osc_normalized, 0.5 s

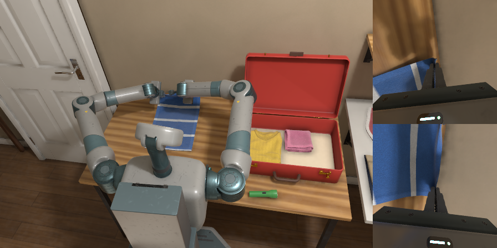R 804 16 838, 69 -4 -72, 72 -5 69, 3. L 817 211 819, 69 -4 -72, 72 -5 69, 4. Base. Camera -574 -287 2050, 67 18 -72, 15 -98 -11

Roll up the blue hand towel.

[-0.167, 0.000, -0.152, -0.003, -0.102, 0.043, 0.92, -0.101, -0.002, -0.082, -0.001, -0.086, 0.041, 0.91, 0.000, 0.000, 0.000]
